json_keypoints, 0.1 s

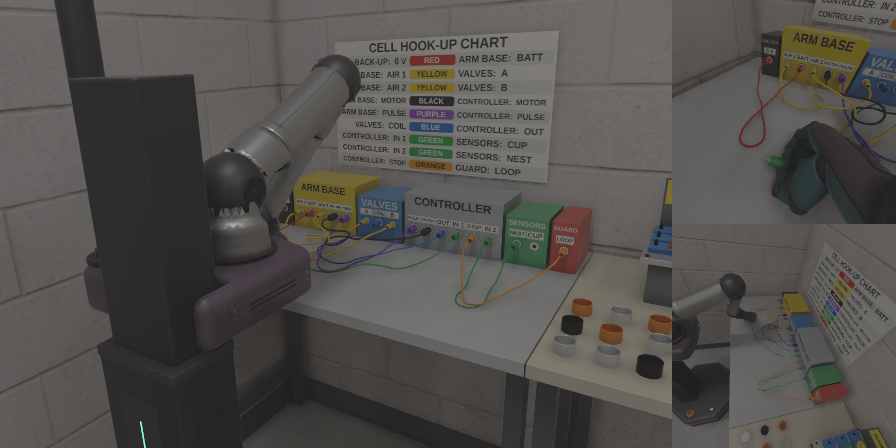R 452 309 -1, -1 49 -87, 100 2 0, 4, tips 18 33 107, 19 59 109, 6 44 74, -10 40 66, -22 39 60. Base. Camera -543 -619 509, 79 54 -29, 56 -83 -4
{"arm": {"points": [452.6, 250.5, 103.6, 440.0, 308.5, -1.3, 463.6, 308.9, -1.3], "thumb": [17.7, 32.5, 107.0], "index": [18.7, 58.5, 108.6], "middle": [6.0, 43.8, 73.9], "ring": [-10.2, 39.9, 66.2], "little": [-21.6, 39.3, 59.7]}, "base": [0.0, 0.0, 0.000]}

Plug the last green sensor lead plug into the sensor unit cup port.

{"arm": {"points": [453.2, 250.5, 102.7, 442.2, 308.6, -2.2, 462.3, 308.9, -2.2], "thumb": [18.7, 38.1, 103.4], "index": [19.7, 52.3, 104.5], "middle": [6.0, 43.8, 70.9], "ring": [-10.2, 39.9, 63.2], "little": [-20.6, 39.3, 56.7]}}
